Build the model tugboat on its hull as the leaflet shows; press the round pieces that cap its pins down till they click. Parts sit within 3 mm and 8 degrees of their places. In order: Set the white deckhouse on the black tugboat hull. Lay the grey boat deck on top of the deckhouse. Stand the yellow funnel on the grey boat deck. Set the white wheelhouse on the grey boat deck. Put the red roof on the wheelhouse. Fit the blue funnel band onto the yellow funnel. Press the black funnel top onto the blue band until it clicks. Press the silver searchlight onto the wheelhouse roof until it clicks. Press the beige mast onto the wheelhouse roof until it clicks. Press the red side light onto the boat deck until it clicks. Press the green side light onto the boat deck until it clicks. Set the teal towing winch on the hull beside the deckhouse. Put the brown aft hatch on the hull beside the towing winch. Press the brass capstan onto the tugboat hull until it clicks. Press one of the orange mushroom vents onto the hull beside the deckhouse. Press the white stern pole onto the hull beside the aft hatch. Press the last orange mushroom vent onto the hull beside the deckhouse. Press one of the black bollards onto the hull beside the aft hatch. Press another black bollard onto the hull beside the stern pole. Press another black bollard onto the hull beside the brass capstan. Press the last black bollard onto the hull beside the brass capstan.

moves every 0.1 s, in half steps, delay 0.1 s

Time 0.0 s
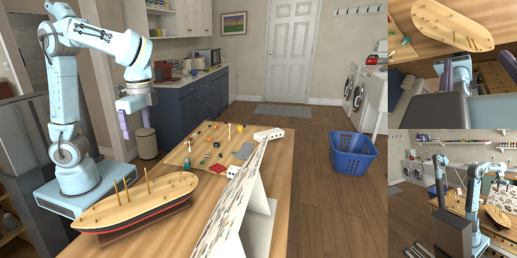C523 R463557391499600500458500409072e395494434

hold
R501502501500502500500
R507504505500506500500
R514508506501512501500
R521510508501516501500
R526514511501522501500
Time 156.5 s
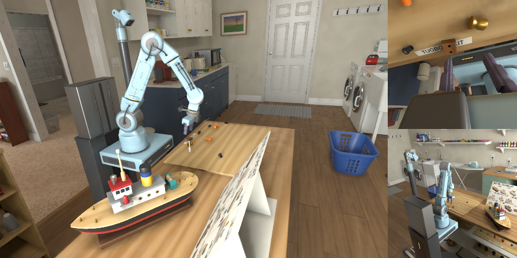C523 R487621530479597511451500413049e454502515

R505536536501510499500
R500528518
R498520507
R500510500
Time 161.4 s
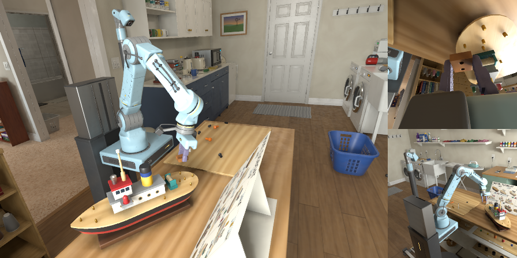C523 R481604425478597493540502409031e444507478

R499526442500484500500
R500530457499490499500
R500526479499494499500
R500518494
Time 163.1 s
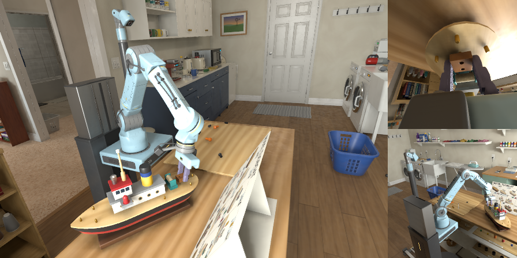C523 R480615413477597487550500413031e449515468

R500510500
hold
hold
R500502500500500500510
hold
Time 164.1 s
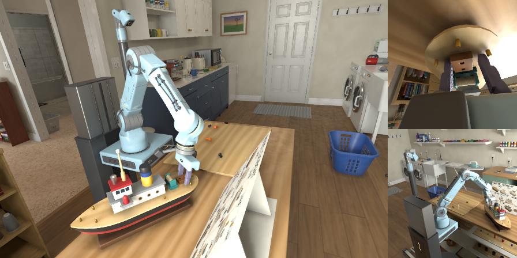C523 R480617413477597487550500413041e450516467

R502468511
R506460519499500501500
R506460540495498507500
R506466564494498511500
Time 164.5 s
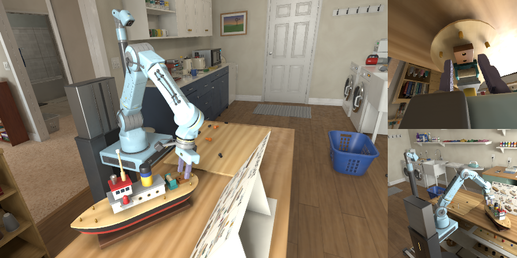C523 R481610415477596487550500413041e448513471

R506474585492496512500
R507480595492496515500
R507488601492496515500
R508494602492496515497
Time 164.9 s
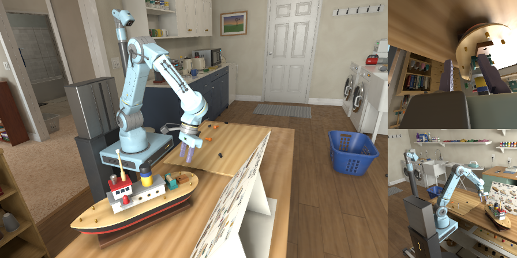C523 R482604433469593481552500415041e449507484

R507498604491496516500
R508502605491496516500
R508506602491496516500
R507510601491496514500
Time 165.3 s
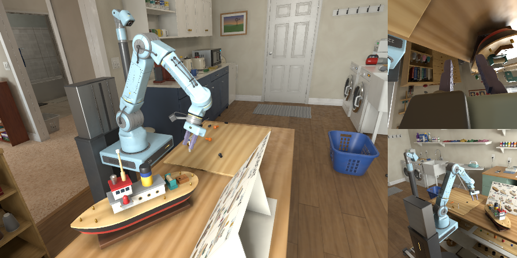C523 R484604455459587473555500416038e451504496

R507514604491496514500e525506534
R507516604491496516500
R507518601491496516500
R507522601491496514500
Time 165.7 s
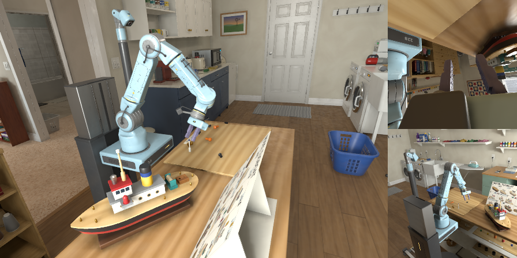C523 R486606477450579465557500418038e457505504

R505526599491496514500
R507530598492496515500
R506534597491496514500
R503538594491498514500
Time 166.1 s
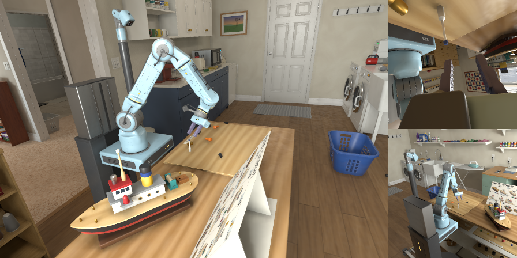C523 R487611499444571457560500420038e468510513

R502538581492498512500
R502540565494498511500
R499538547495498507500
R497536530496498504500
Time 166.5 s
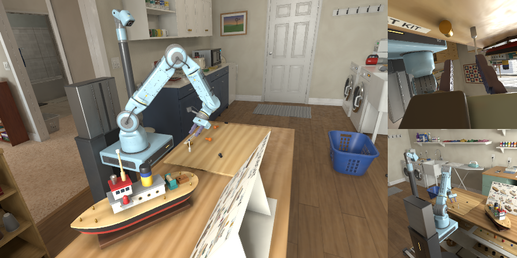C523 R488620517439562451562500422038e479519523

R495528512
R496520501
R497508497
R499502499
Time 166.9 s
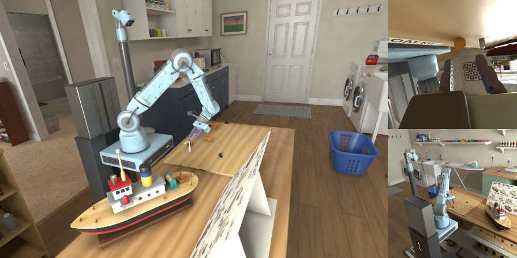C523 R487626520438560449563500422038e484524526

hold
hold
R498508494501500501500
R494518490
R491528487
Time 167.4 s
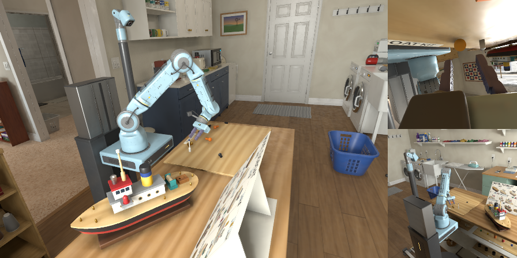C523 R487627520438560450563500422038e484524526

R490534485
R494530487
R496520490
R498508494
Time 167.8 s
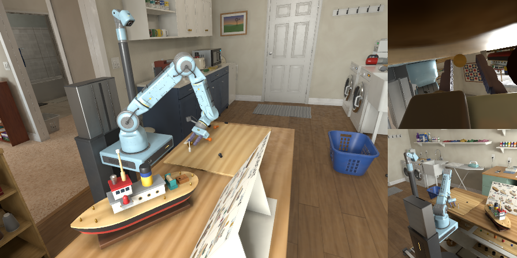C523 R485633517437560450563501422038e488528525

hold
R499502499500500500462
hold
hold
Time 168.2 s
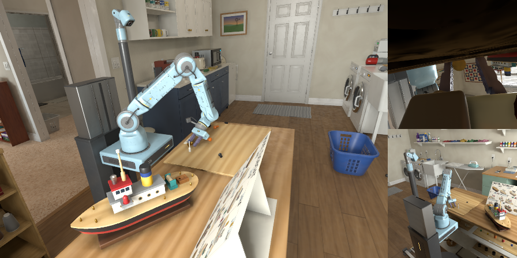C523 R485634516438560450563500422035e488529525

hold
hold
hold
hold
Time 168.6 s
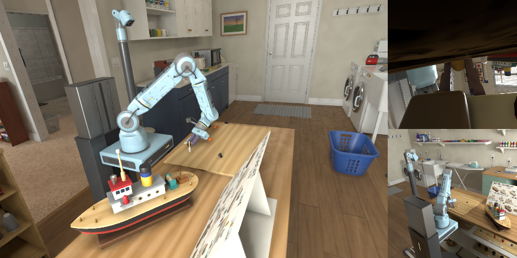C523 R485634516438560450563500422019e488529524

hold
R499492499
R497480497
R495464491501504499500
R491450484504506496500
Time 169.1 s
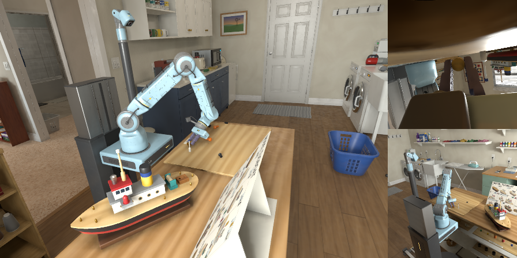C523 R485632516438560450563500422019e487527524

R485438471506510492500
R478428458508514491500
R472424445508518488500
R467422439511520485500
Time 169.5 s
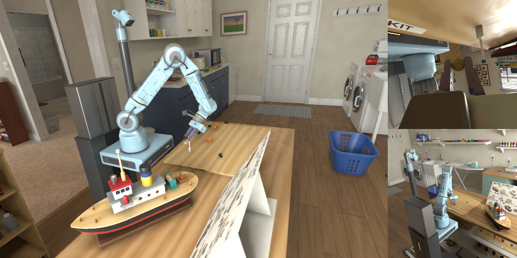C523 R481619510438566458557501418019e475515518

R463426431511522482500
R462434424510524481500
R461440420510526478500
R458446417510528478500
